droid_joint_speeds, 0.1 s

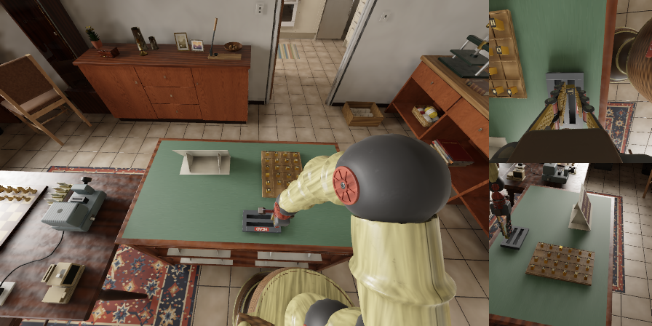R joints -23 0 43 123 -10 8 110, 367 134 84, 12 2 -99, -97 -20 -12, 19. Torso joints 259. Base. Camera 47 211 941, 58 14 -80, 23 -97 0

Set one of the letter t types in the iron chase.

[0.02, 0.04, 0.03, -0.03, -0.03, -0.04, 0.00, 0.90, 0.000, 0.000, 0.000, 0.00]
